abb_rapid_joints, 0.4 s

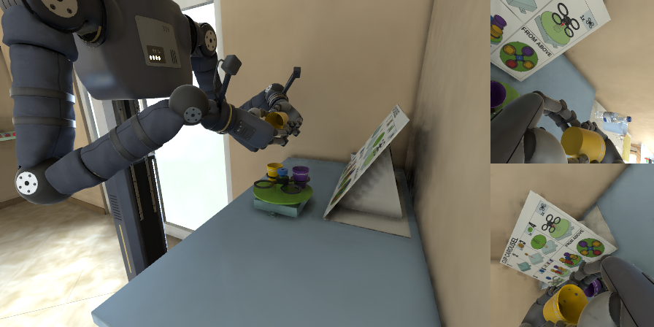R joints 1 16 -25 125 47 -56 96, 426 38 257, 1 100 1, 77 0 -64, 40, tips 15 20 124, 23 76 125, 7 75 125, -10 40 63, -21 39 56. L joints -6 23 -3 125 69 -64 81, 426 81 258, 0 -100 0, -76 0 65, 33, tips 16 -23 124, 24 -71 125, 7 -71 125, -10 -43 56, -22 -42 51. Torso joints 802. Base. Camera 634 -495 336, -46 83 -30, 88 47 -4
T_ROB_R: MoveAbsJ [1.4,16.0,-24.8,124.5,46.6,-56.2,96.1], vmax, fine, tool0;
T_ROB_R: g_MoveTo 40.4;
T_ROB_R: Set_thumb [15.3,20.0,124.0];
T_ROB_R: Set_index [23.5,75.7,125.0];
T_ROB_R: Set_middle [6.5,75.2,124.7];
T_ROB_R: Set_ring [-10.0,40.4,62.6];
T_ROB_R: Set_little [-21.2,39.3,56.3];
T_ROB_L: MoveAbsJ [-5.9,23.0,-3.3,125.4,69.1,-63.6,80.9], vmax, fine, tool0;
T_ROB_L: g_MoveTo 32.5;
T_ROB_L: Set_thumb [15.8,-23.2,124.3];
T_ROB_L: Set_index [24.0,-70.7,125.3];
T_ROB_L: Set_middle [6.5,-70.8,124.9];
T_ROB_L: Set_ring [-10.1,-42.6,56.3];
T_ROB_L: Set_little [-21.9,-42.0,51.3];
Set_torso [802.1];
Set_base [0.0,0.0,0.0];

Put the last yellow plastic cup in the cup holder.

T_ROB_R: g_MoveTo 25.2;
T_ROB_R: Set_thumb [15.4,31.9,122.1];
T_ROB_R: Set_index [22.7,69.4,124.8];
T_ROB_R: Set_middle [6.5,69.4,123.4];
T_ROB_R: Set_ring [-10.0,40.4,58.6];
T_ROB_R: Set_little [-20.9,39.6,53.4];
T_ROB_L: MoveAbsJ [-5.9,23.0,-3.3,125.4,69.3,-63.6,80.8], vmax, fine, tool0;
T_ROB_L: g_MoveTo 36.1;
T_ROB_L: Set_thumb [15.9,-20.9,124.2];
T_ROB_L: Set_index [23.8,-73.2,125.3];
T_ROB_L: Set_middle [6.5,-73.2,124.9];
T_ROB_L: Set_ring [-10.6,-42.2,55.8];
T_ROB_L: Set_little [-21.3,-41.2,51.9];
